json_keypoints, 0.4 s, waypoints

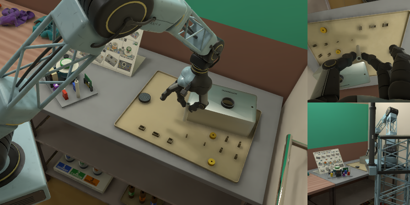R 725 41 1021, -2 4 -100, -46 89 4, 10, tips 0 -18 175, 30 95 176, 0 16 177, -30 98 175. Base. Camera 196 -561 1823, 37 59 -72, 89 -44 9
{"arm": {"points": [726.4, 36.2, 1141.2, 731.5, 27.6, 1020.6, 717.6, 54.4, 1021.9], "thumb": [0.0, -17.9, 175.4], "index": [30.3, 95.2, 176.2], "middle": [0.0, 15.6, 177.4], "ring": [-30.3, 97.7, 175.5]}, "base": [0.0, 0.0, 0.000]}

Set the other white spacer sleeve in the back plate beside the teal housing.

{"arm": {"points": [643.9, 168.7, 1152.4, 645.7, 164.6, 1032.0, 636.4, 182.3, 1033.0], "thumb": [0.0, -11.4, 173.2], "index": [30.3, 95.0, 176.3], "middle": [0.0, 5.5, 173.5], "ring": [-30.3, 97.3, 175.7]}}
